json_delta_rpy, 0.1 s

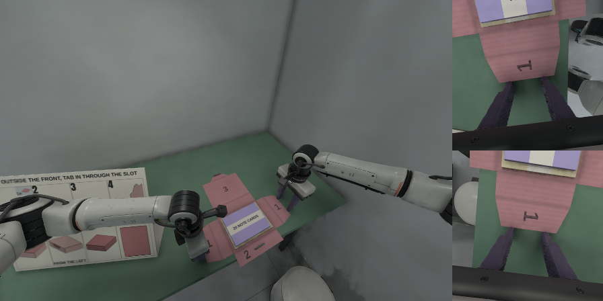R 497 -244 12, 0 0 -100, 89 45 0, 50. L 330 92 12, 0 0 -100, -89 -45 0, 50. Base. Head 0 40. Camera 155 0 583, 77 0 -64, 0 -100 0

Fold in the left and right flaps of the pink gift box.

{"right": {"position": {"x": -1.1, "y": -0.1, "z": 1.0}, "rotation": {"roll": -0.1, "pitch": -0.2, "yaw": -0.1}}}
